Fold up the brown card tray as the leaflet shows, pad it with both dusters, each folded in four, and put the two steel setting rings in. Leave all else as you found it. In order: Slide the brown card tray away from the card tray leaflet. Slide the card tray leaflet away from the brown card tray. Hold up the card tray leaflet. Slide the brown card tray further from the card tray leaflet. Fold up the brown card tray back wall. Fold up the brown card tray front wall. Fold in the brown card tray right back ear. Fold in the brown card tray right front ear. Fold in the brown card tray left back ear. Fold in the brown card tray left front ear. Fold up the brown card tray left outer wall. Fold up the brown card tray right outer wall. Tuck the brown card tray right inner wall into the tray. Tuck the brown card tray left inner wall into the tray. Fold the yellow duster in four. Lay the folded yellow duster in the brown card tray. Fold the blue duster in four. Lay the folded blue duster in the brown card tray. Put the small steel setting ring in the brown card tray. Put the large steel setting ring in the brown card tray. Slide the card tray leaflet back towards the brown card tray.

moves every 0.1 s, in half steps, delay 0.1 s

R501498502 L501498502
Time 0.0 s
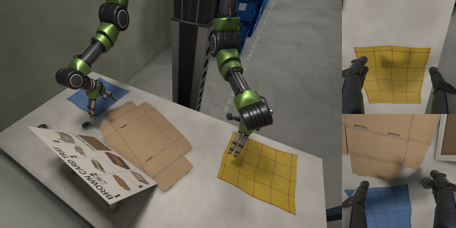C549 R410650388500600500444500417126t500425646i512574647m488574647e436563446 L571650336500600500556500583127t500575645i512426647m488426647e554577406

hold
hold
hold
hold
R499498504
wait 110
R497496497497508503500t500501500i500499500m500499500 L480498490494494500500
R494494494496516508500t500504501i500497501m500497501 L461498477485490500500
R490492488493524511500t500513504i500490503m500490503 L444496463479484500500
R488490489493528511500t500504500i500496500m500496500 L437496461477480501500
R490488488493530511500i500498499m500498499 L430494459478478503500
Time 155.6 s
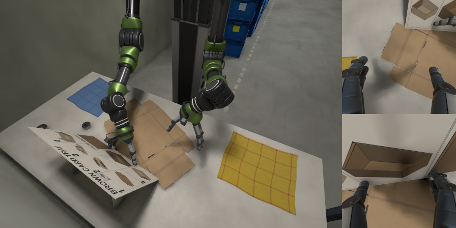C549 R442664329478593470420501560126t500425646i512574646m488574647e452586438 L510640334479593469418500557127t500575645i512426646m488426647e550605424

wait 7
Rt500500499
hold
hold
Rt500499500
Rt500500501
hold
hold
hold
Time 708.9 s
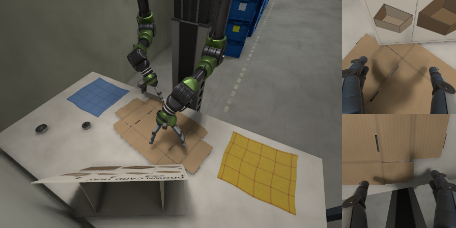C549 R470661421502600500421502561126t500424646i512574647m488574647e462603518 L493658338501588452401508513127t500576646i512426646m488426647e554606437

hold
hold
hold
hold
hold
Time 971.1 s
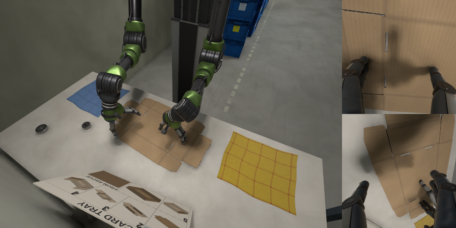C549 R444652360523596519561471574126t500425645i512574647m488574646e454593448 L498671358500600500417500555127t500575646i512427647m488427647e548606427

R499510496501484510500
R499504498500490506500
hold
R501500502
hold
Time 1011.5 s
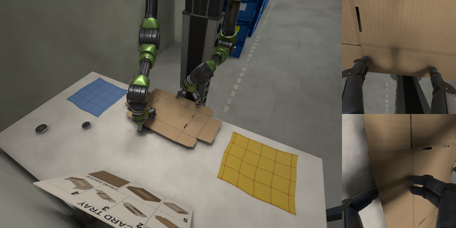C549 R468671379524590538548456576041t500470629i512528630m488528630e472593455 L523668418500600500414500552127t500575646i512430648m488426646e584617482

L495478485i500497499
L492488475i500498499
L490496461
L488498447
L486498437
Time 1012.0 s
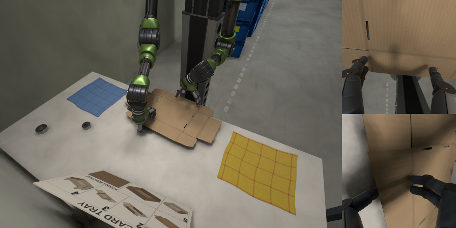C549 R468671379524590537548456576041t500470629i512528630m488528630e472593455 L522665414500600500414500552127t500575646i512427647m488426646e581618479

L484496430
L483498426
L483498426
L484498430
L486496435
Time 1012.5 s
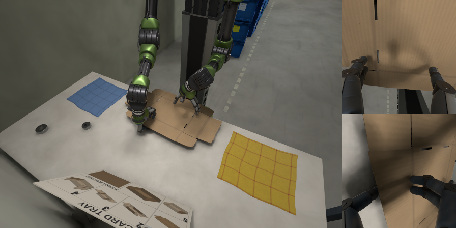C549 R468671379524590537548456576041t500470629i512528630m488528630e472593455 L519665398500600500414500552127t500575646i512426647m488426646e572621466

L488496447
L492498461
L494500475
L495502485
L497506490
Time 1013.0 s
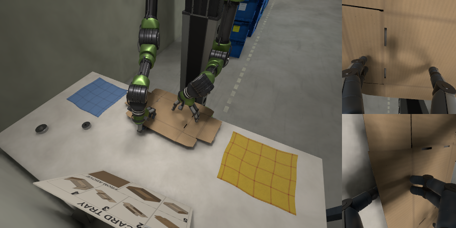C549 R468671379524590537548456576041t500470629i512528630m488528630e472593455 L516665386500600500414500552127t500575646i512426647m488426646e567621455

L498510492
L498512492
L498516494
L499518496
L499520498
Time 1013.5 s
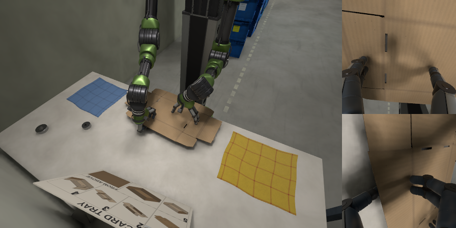C549 R468671379524590537548456576041t500470629i512528630m488528630e472593455 L516667384500600500414500552127t500575646i512426647m488426646e567621453

L499522498
L500522500
L500518500
hold
hold
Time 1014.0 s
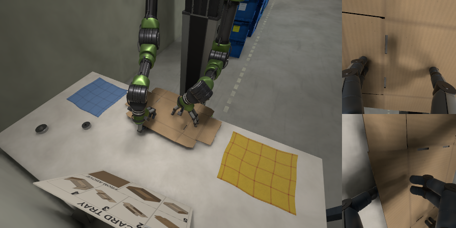C549 R468671379524589538548455576042t500469630i512528630m488528630e472593455 L516671384500600500414500552127t500576645i512426646m488426646e566621453

Rt500502499
Rt500503499 Lt500499500
hold
L501508502
Rt500503498 L501510502m500500501
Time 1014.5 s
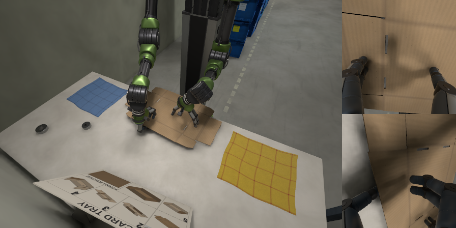C549 R468671379524589538548455576042t500469630i512528630m488528630e471593455 L516671383500600500414500552127t500576645i512426646m488426646e566621453

L501512502
Rt500504498 L501514502
L501516502t500498501
L501518502m500501500
R504498499t500503499 L501518502
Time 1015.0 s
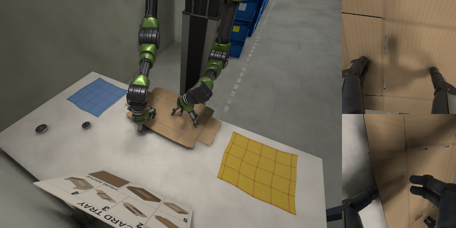C549 R468671379524589538548455576040t500471629i512528630m488528630e471592455 L516671384500600499414500552127t500576645i512426646m488425647e566621453

R508498498 L503518501t500498501i500501501
R508496498 L503518501m500502501
R506492498497500503500
R504488501495500504500 Lm500503501
R505484503495500504500 Li500502501
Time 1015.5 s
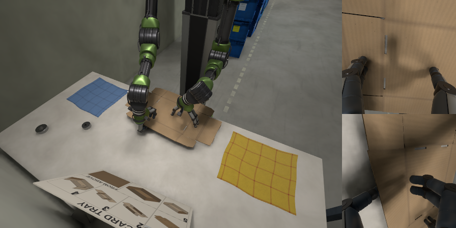C549 R469671379523590537548457576041t500470630i512528630m488528630e472593455 L516671383500600499414500552127t500575645i512425646m488425646e566621453

R505482503495500504500 Lt500498502
R506480505493500504500 Lm500503501
R506480506493500504500 Li500502501
R509478508491500505500 L501520502t500497501
R509476510493498504500 Lm500503502
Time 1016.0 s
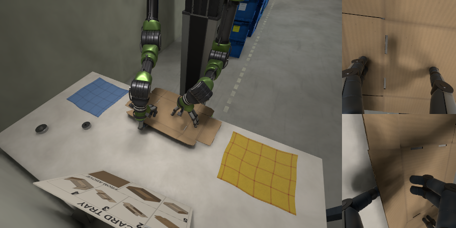C549 R470668380521592533550461577041t500470630i512528630m488528630e473598461 L516671383500600499414500552127t500576646i512425647m488425646e566621453

R509476510491498505500
R510476512491498505500t500504498 Li500503501m500504502
R513478515491500505500
R514482517494500506500
R514484519494500506500t500505497 Lt500497501
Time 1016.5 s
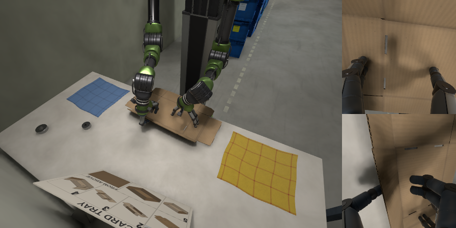C549 R472663383517595527551468580042t500469630i512528630m488528630e475604468 L516671383500600499414500552127t500576646i512425646m488425647e566621453

R514486519493500504500 Li500503501m500505502
R515486520493500504500
R515488520491500505500 Lm500505501
R515490522494500506500t500505498
R515494522493500504500 Lt500496501
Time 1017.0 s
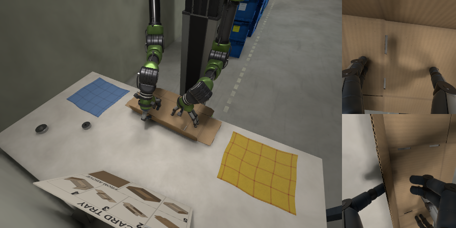C549 R474661386514596522552474581041t500470629i512528630m488528630e477607473 L516671383500600499414500552127t500576645i512425646m488425646e566621453

R515496522493500504500t500505498 Li500504501m500506502
R514500523493500504500
R513500521495500504500 Li500504502
R512502519495500504500 Lt500496502m500506503
R511502515
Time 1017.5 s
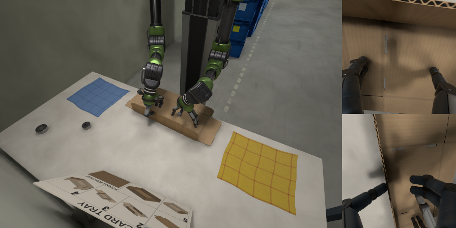C549 R477660390511598517552480583041t500470629i512528630m488528630e479612481 L516672383500600499414501552127t500576645i512425646m488425646e566621453

R509504514497500503500t500505499
R507504510 Li500505502m500507503
R507504508499500503500
Lt500495503
R504502505
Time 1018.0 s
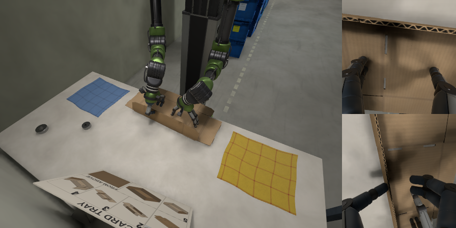C549 R478661392509598515553483583039t500472629i512528630m488528630e479613484 L516671383500600499414501552127t500576645i512426646m488425646e566621453

hold
Rt500503499
hold
Rt500502500 Lm500507503
Li500505502
R498498501 Lm500508503
R496492499
R495484497 Lt500495501
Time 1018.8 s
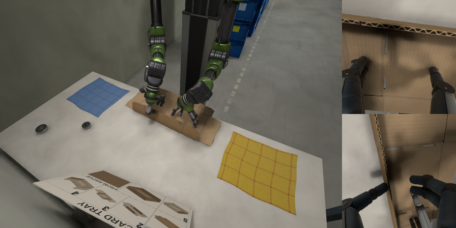C549 R478660392509599515553483583040t500471630i512528630m488528630e479613484 L516671383500600499414500552127t500575646i512426647m488425647e566621453

R493482498t500502499
R494480500 Lm500508502
R494478502
R495476506497500503500
R497474511491500505500t500501500 Lt500494503i500505502
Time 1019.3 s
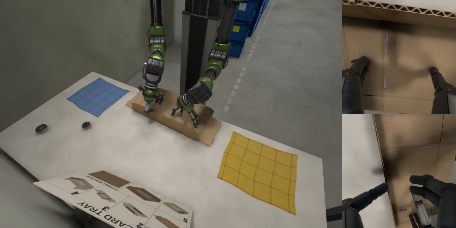C549 R477655392509599514553483583039t500472629i512528630m488528630e479613483 L516671383500600499414501552127t500576645i512426647m488426646e566621453

R495474516488500508500t500499500 Lm500508503
R492472521488500508500
R489470526488500508500
R489468533490500507500
R489466539490500507500
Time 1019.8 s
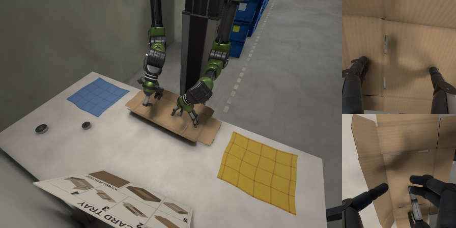C549 R475649397503600505554494584040t500471629i512528630m488528630e479616491 L516671383500600499414501552127t500576645i512426647m488426646e566621453

R491468538490500507500
R492478528 Lt500493503
R496490514497500503500 Lm500508504
hold
hold
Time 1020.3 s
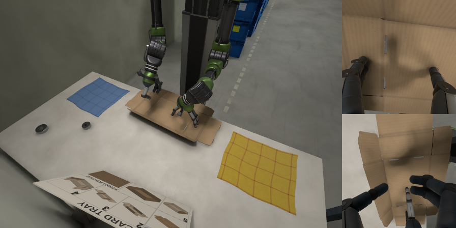C549 R473644402500600500554500584040t500471629i512528630m488528630e479618498 L516671383500600499414500552127t500575646i512426647m488425647e566621453

Lm500509503
hold
hold
R499502498
R501502496
Li500506502
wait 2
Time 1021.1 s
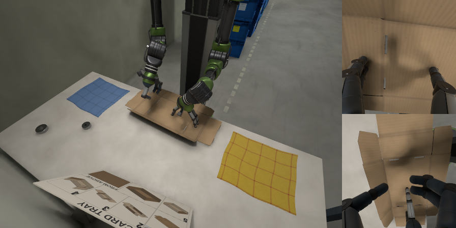C549 R474645401500600500554500584040t500471629i512528630m488528630e479618497 L516671383500600499414500552127t500575646i512426647m488426647e566621453

R497504476505500496500 Lm500509503
R493508452508500493500
R490512434512500492500
R490516434514500491500
R491516440514500491500 Lt500493502i500505502
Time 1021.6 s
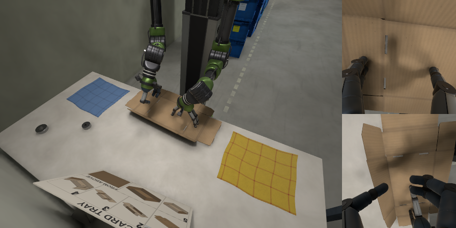C549 R473646394503600505554494584040t500471629i512528630m488528630e479615489 L516671383500600499414501552127t500575645i512426647m488426647e566621453

R489518445512500492500
R489520451512500492500
R488522456512500492500
R490522461512500490500 Lt500493503
R487522466512500492500
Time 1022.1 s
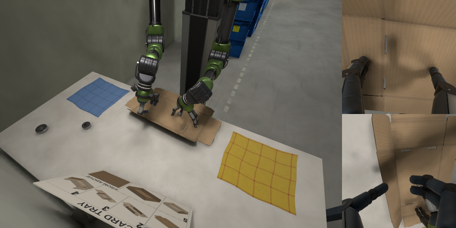C549 R470651382510598517553480583040t500471629i512528630m488528630e477606472 L516671383500600499414501552127t500575645i512426646m488426647e566621453

R487526473 Lm500510503
R487530479503500497500
R488534483
R489534485
R489534487
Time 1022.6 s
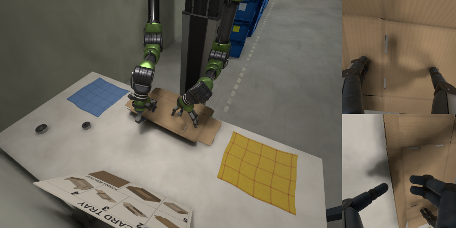C549 R468657377513597521552475582040t500471629i512528630m488528630e475602466 L516671383500600499414501552127t500575645i512426647m488426646e566621453

R493534492
R500530500500500500500 Lt500492504
R507526508502500499500
R514522519503500497500
R519516526503500497500
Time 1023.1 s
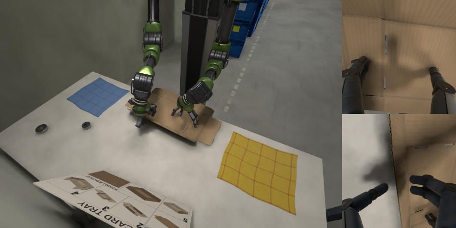C549 R468664377514597522552474582040t500471629i512528630m488528630e475602465 L516671383500600499414500552127t500575646i512426647m488426646e566621453

R520504531
R520494529500500500500 Lm500510504
R519486526497500503500
R518486524495500504500
R518486524495500504500
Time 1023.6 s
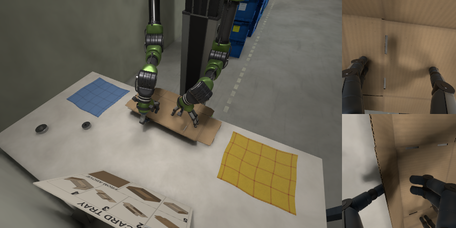C549 R472663383513597521552475582041t500470629i512528630m488528630e477607472 L516671383500600499414500552127t500575646i512426646m488426647e566621453

R516488524493500504500
R516490524493500504500 Lt500492502
R519492526493500504500t500501500
R519496527494500506500
R519500527494500506500t500502500 Li500506503
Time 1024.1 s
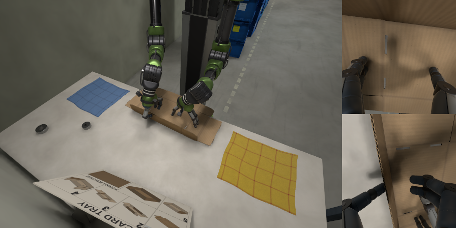C549 R475661388511598516553481583042t500469630i512528630m488528630e478610478 L515671383500600499414501552127t500575645i512426646m488426647e566621453

R519502526493500504500
R518504524495500504500 Lt500493503
R517506522495500504500t500504499
R514508519
R513508515497500503500 Li500506502m500511503
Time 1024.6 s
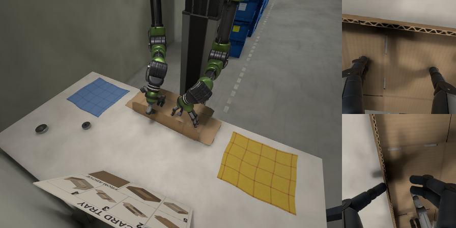C549 R479662393507599511553487584043t500468630i512528630m488528630e480614487 L516671383500600499414501552127t500575645i512426647m488426647e566621453

R510506512t500505498
R509506510496498501500t500505498
R506504506498498501500t500506498
R504504505
Lt500492504m500510504
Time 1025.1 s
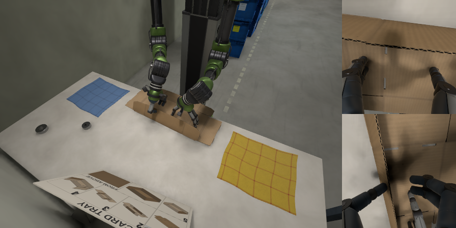C549 R480662395506599509553489584041t500470630i512528630m488528630e480615490 L516671383500600499414501552127t500575645i512426647m488426646e566621453

Li500506502
hold
Li500506501
Lt500492503
R503504503500500500500
R504506505498500501500 Li500505502
R507506508
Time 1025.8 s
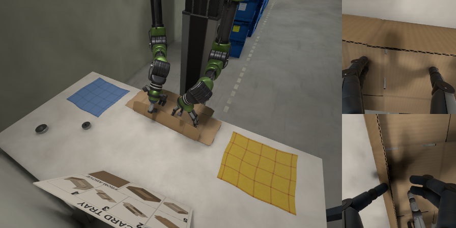C549 R480663395506599509553490584040t500471629i512528630m488528630e480616491 L516671383500600500414500552127t500575646i512427646m488426647e566621453

R507508508499500503500 Lt500492502
R507508510499500503500
R507508510 Li500504502
R507508508498500501500
R506508506498500501500 Lt500493503
